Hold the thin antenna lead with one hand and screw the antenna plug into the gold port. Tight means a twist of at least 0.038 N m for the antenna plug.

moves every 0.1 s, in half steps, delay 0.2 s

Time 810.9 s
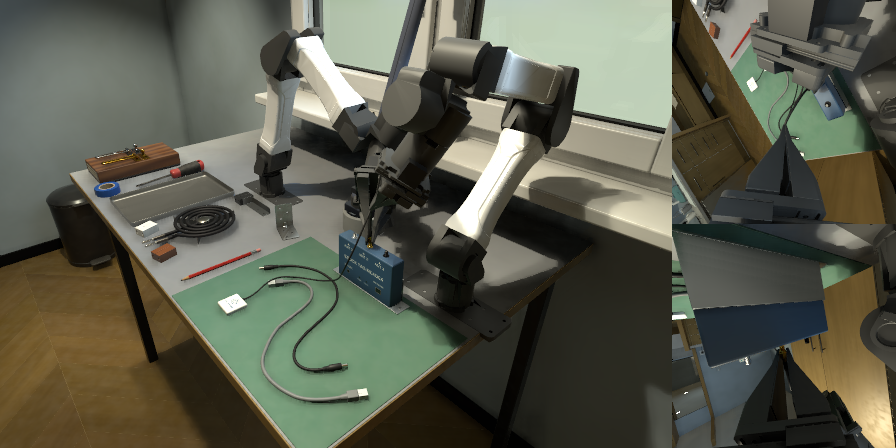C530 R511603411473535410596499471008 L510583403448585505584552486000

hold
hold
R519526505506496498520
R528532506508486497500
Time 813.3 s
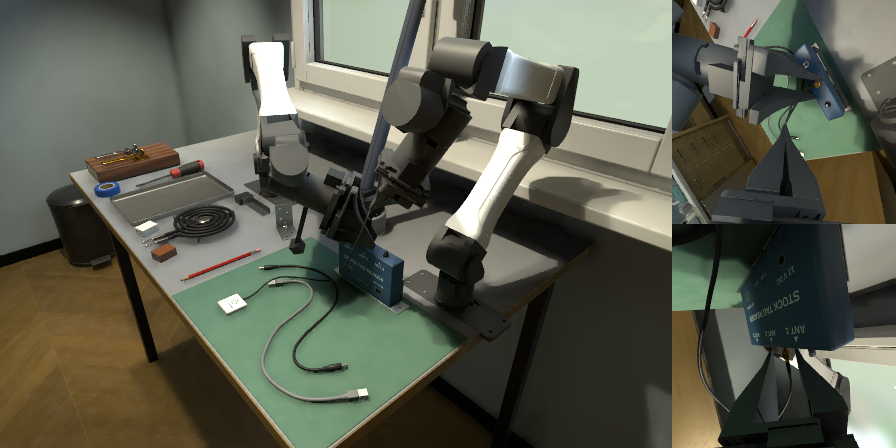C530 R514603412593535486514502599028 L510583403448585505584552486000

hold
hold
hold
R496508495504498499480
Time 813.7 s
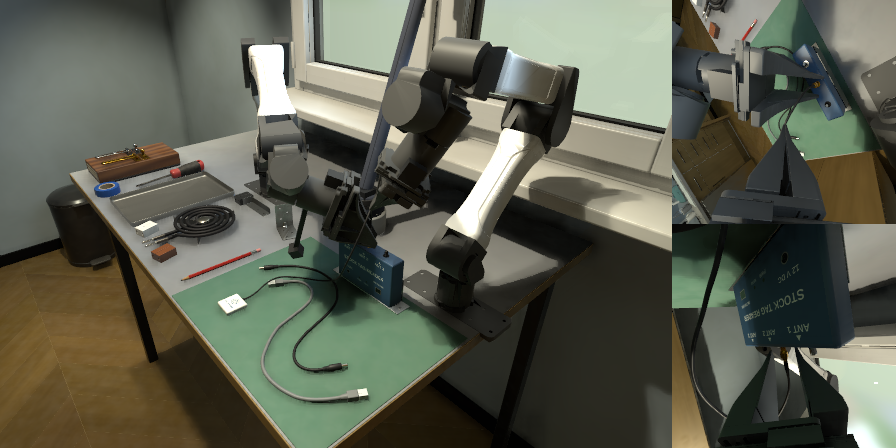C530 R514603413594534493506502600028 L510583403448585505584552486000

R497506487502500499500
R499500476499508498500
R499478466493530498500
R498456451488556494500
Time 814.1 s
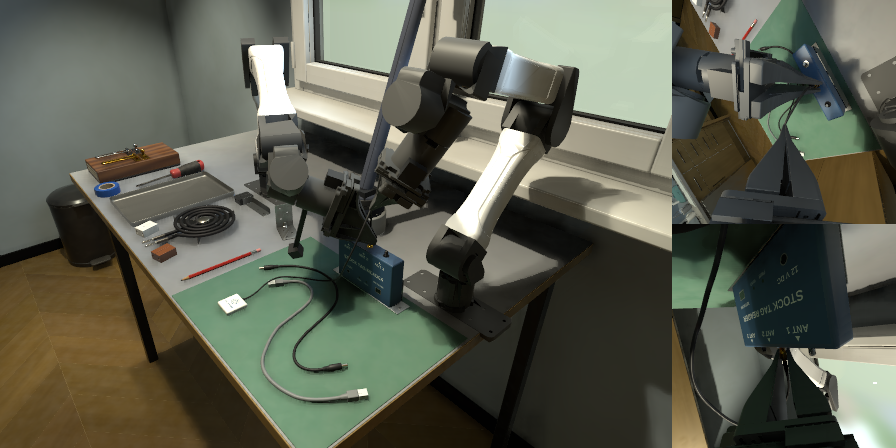C530 R514603413594534494506502600008 L510583403448585505584552486000

R492450448484584492497
R481448444485610491500
R471452446490630487500
R462458454493642485500
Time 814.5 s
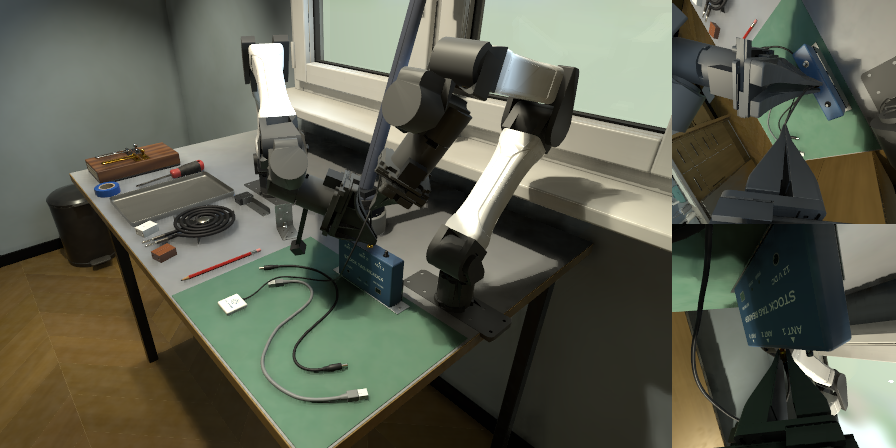C530 R514603412591534478524501597008 L510583403448585505584552486000

R453466463496648485500
R446476473497652487500
R444496483502650493500
R442516494504650499500
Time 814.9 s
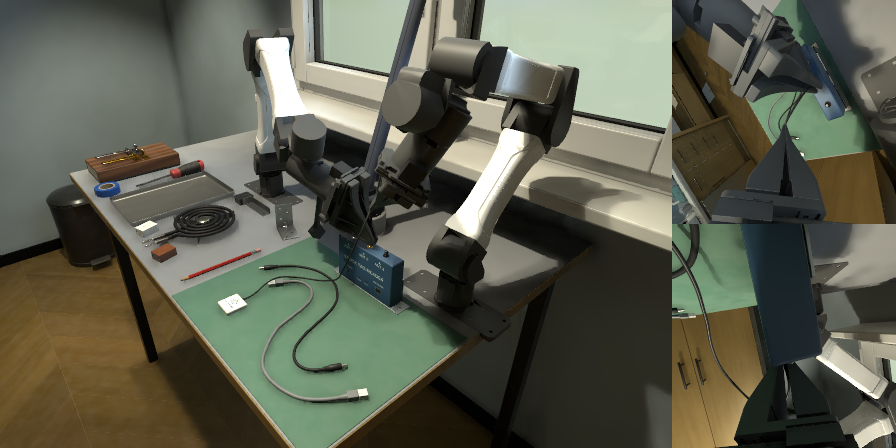C530 R514603411566534433571500571008 L510583403448585505584552486000

R444524503505646504500
R447526513505640506500
R456524519503626508500
R469520519502608509500
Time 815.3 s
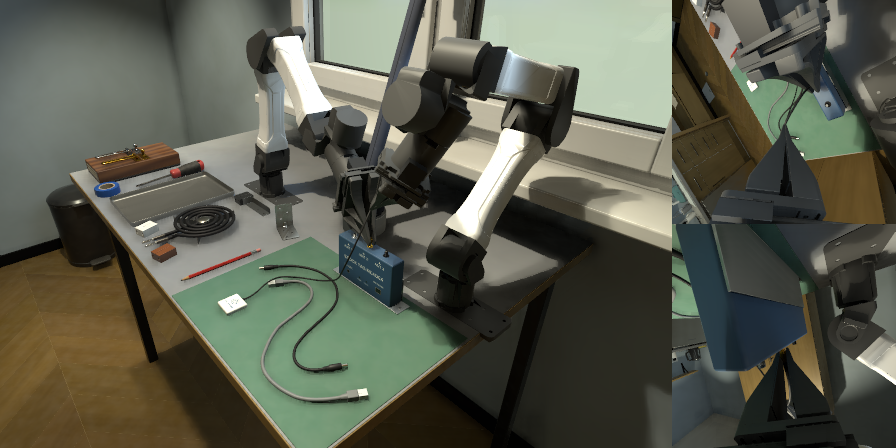C530 R512603411518535408598498518008 L510583403448585505584552486000

R485516514501580504500
R502512506500554503500
R506512505500532500500
hold
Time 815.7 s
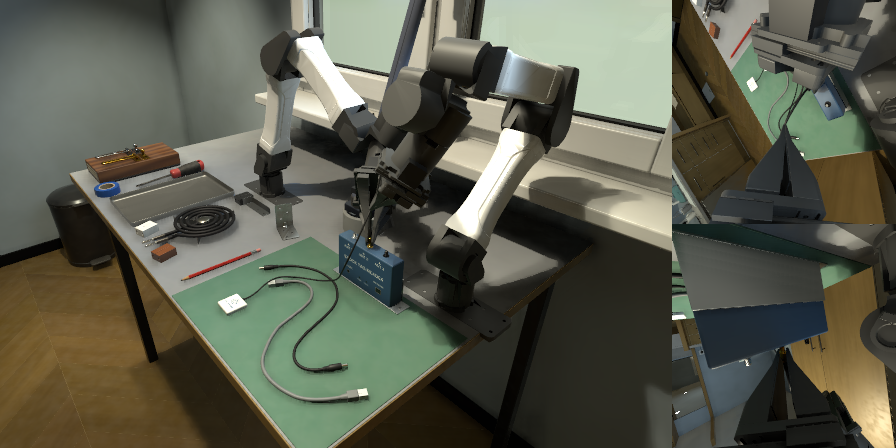C530 R511603411477535409597499475008 L510583403448585505584552486000

R511512504
hold
hold
hold
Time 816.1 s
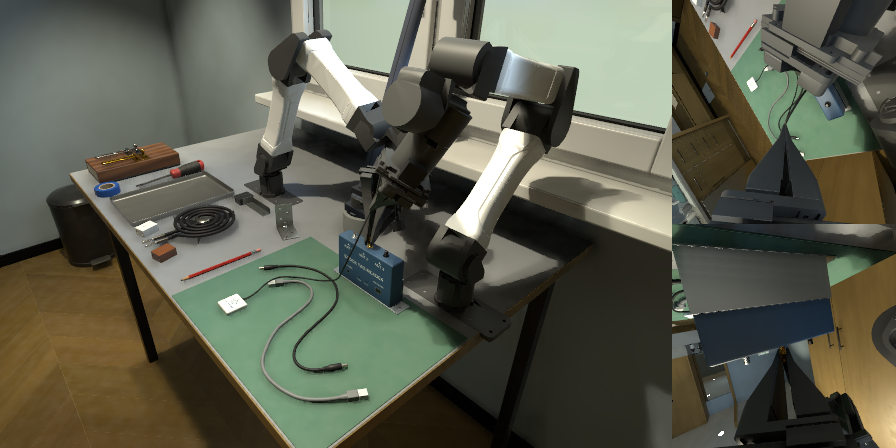C530 R511603411465534413593498462008 L510583403448585505584552486000

hold
R524492494499484496521
R534474489494468492500
R546464487491440492500
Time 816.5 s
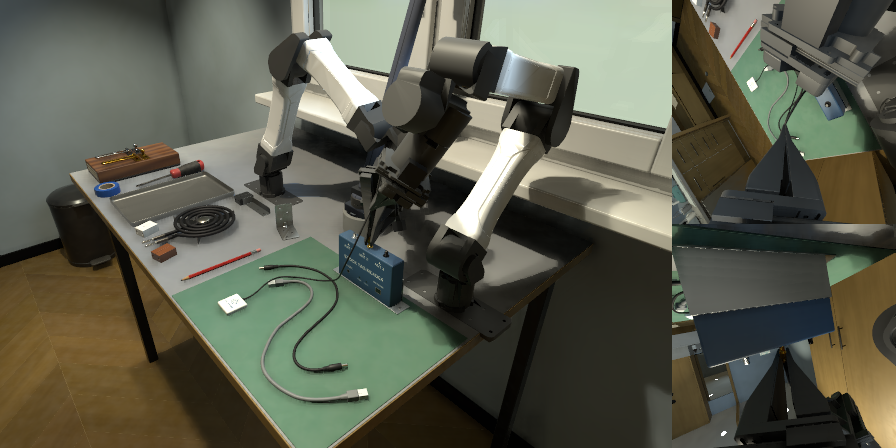C530 R510603411465534413592498462010 L510583403448585505584552486000

R549454492486414495500
R550446499483390498500
R552448505483372501500
R547454512481362502500
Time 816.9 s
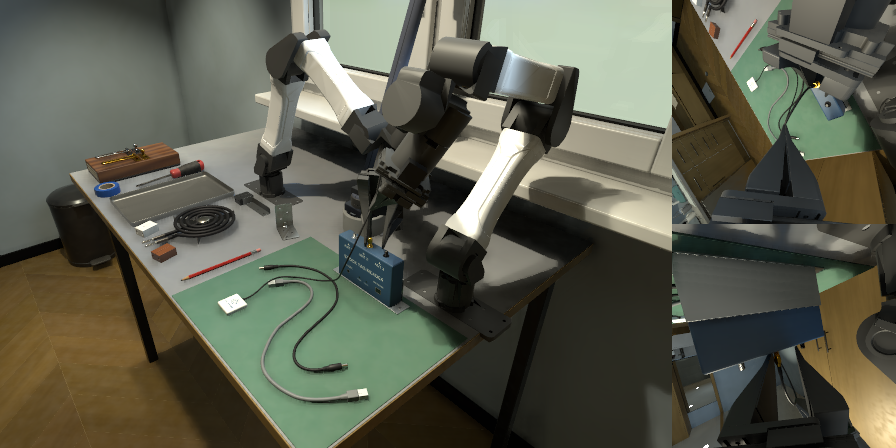C530 R513604411484535408598498482029 L510583403448585505584552486000

R544462521483356501500
R542482531491354502500
R538504542498352504500
R531514549501354502500
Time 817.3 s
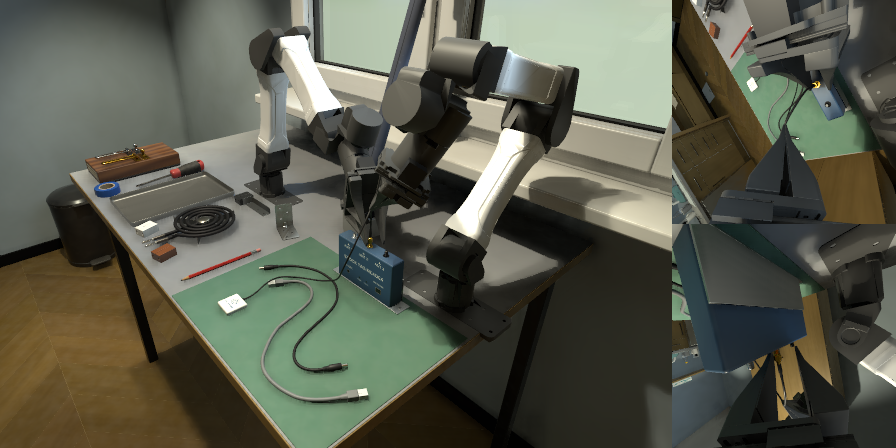C530 R513603411532535412594499534029 L510583403448585505584552486000

R523518558504356499500
R516518553506364495500
R508520549508376494500
R503518543509394493500
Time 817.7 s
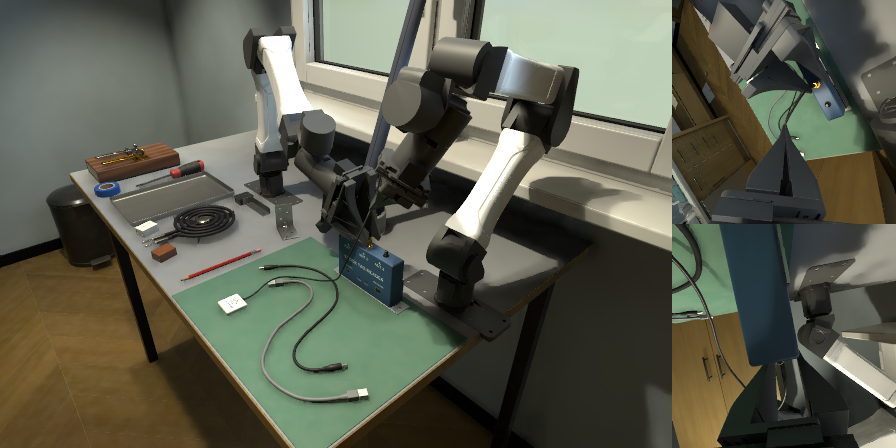C530 R513603412571535439565501576029 L510583403448585505584552486000

R503514533508414494500
R503508520505438494500
R503506510504460495500
R500508510
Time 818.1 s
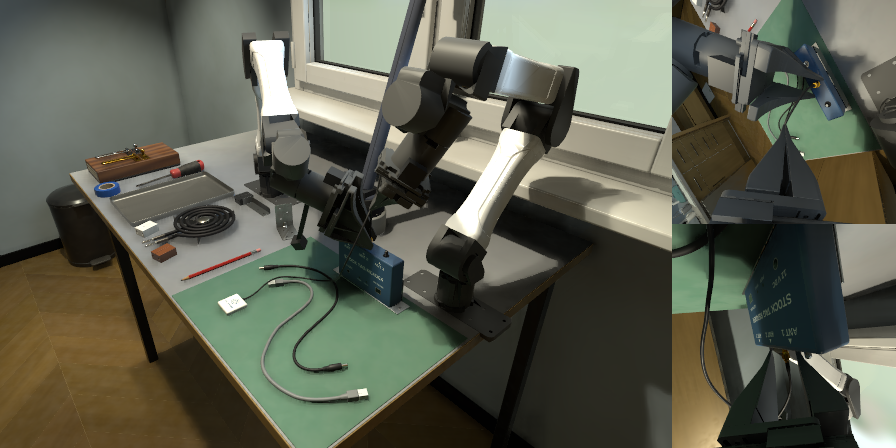C530 R513604412592535482518502598029 L510583403448585505584552486000

hold
hold
hold
R494506499503500498479
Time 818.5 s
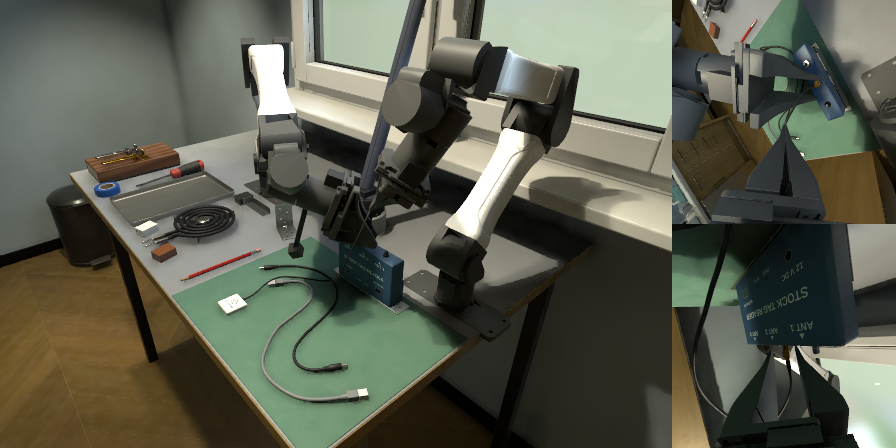C530 R514603412594534493507503600029 L510583403448585505584552486000

R494498492500508497500
R496478472493530498500
R500458454488554494500
R495452448487584493500
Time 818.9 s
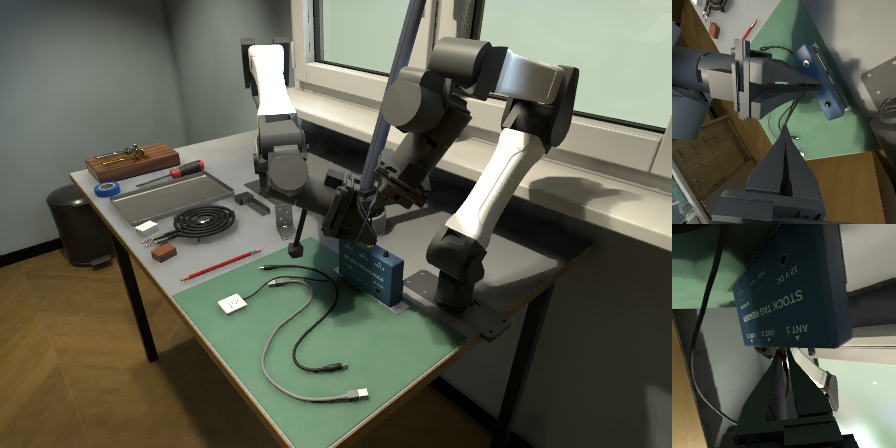C530 R514603413594534493507501600008 L510583403448585505584552486000

R484450444490610490500
R472454448492628486500
R463460455493642485500
R455466464495648484500
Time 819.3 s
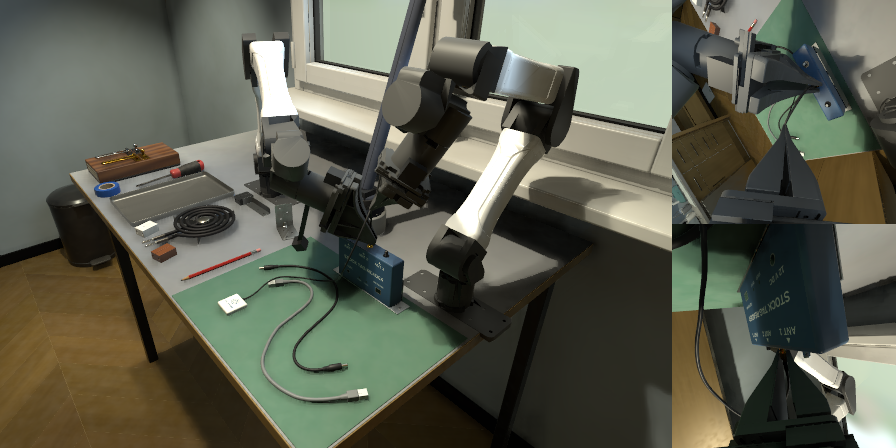C530 R514603412588534467535501594008 L510583403448585505584552486000

R448476475497652487500
R445496485502652493500
R442516494507650499500
R444522506507646502500
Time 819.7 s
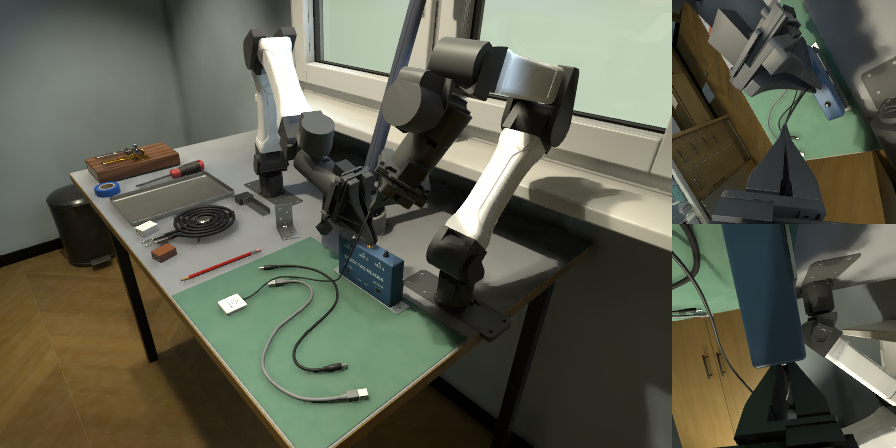C530 R513603411556534424580500559008 L510583403448585505584552486000

R447526513504640505500
R456522519503626508500
R468520517502608509500
R484516512502580506500
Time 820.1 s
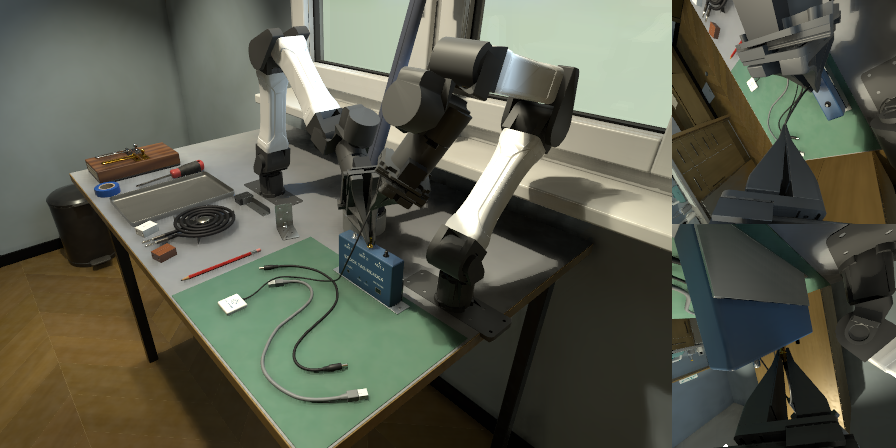C530 R512603411505535406600498504008 L510583403448585505584552486000

R502512506500554503500
R506512505500532500500
hold
hold
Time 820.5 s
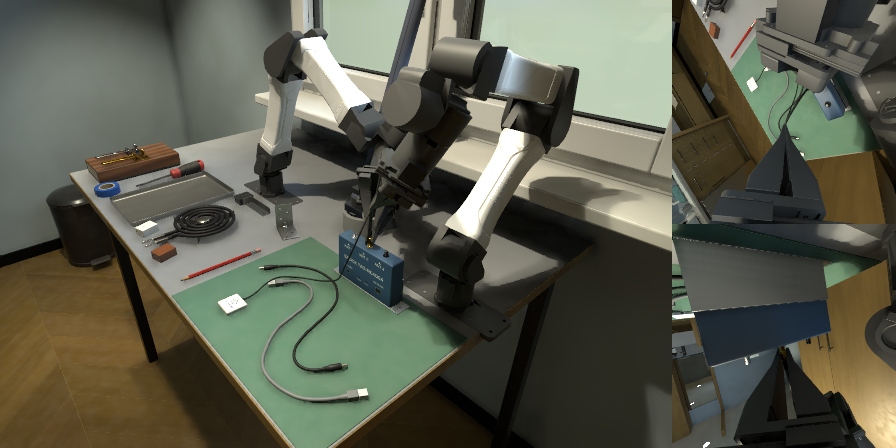C530 R511603411469534411594499467008 L510583403448585505584552486000

hold
R522494496498488494520
R533476490495470491500
R545464486491442492500
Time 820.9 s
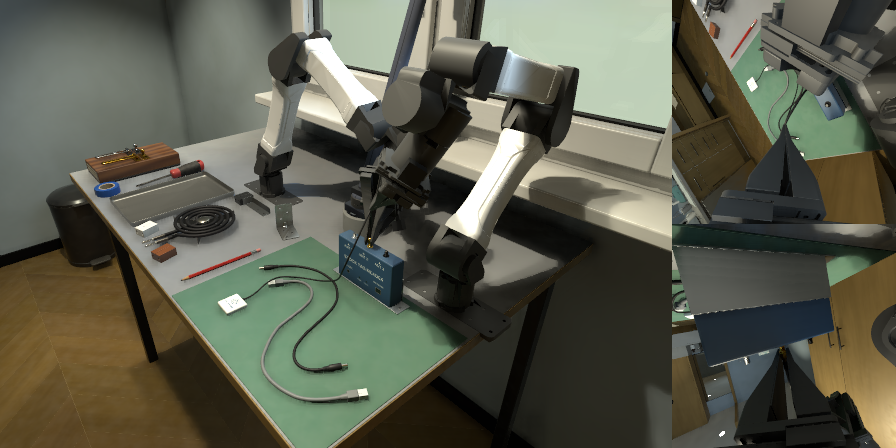C530 R511603411465534413593498462009 L510583403448585505584552486000

R550456489488416494500
R549446498483392498500
R552448505483372501500
R548454513481362502500
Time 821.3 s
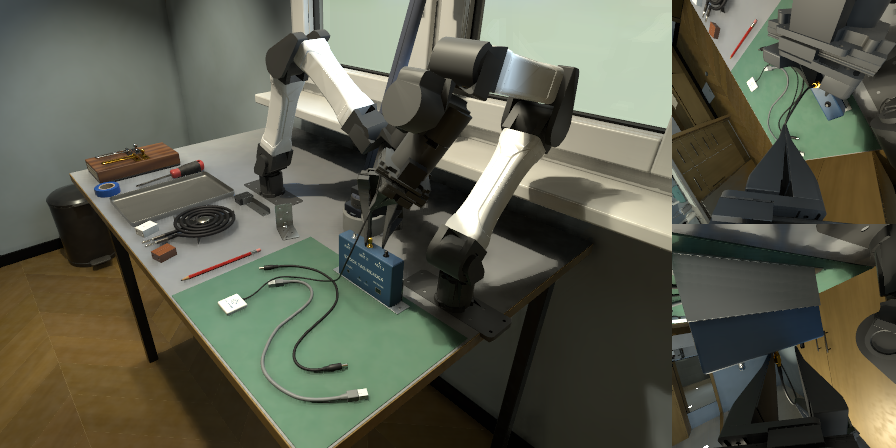C530 R513604411483536408598498481028 L510583403448585505584552486000

R546462523481356502500
R542484531490354503500
R536504540497352502500
R530512548501354502500
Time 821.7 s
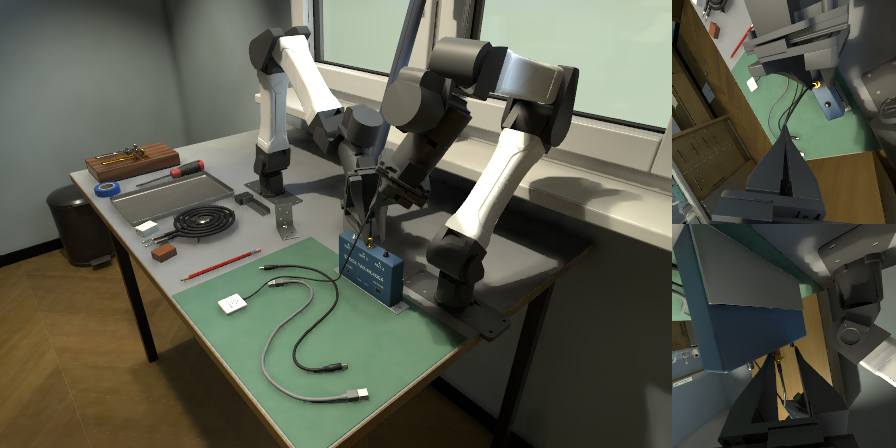C530 R513603411526535410596499527028 L510583403448585505584552486000

R521516557504356499500
R516518553508364497500
R511520550508374494500
R504518545509392493500
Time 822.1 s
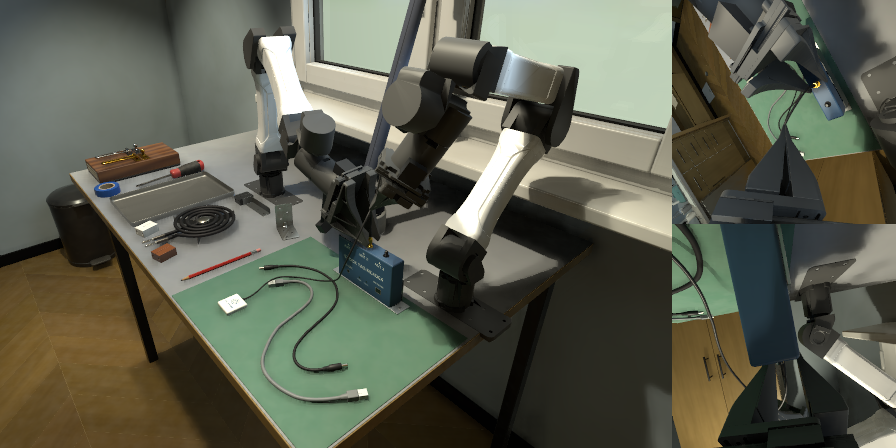C530 R513603412575535444560501580028 L510583403448585505584552486000

R501516534509414493500
R502510522507438492500
R501508512504460495500
R500508510
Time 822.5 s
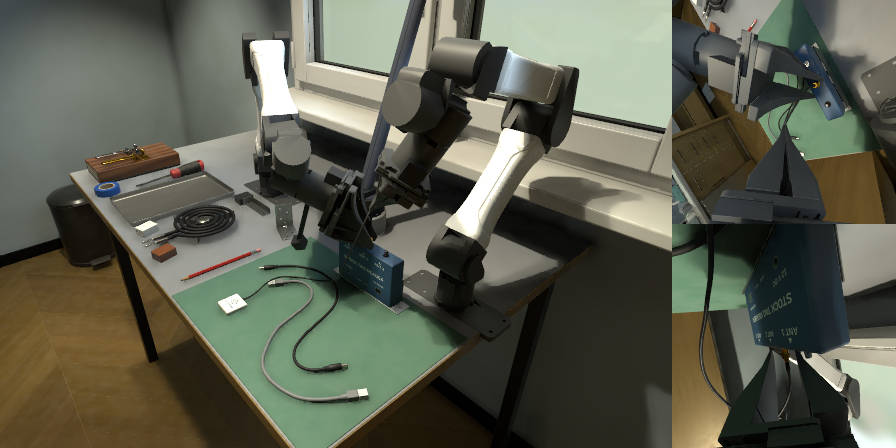C530 R514604412592535482518502598028 L510583403448585505584552486000

R499510508
hold
R497510502506496498500
R496510501
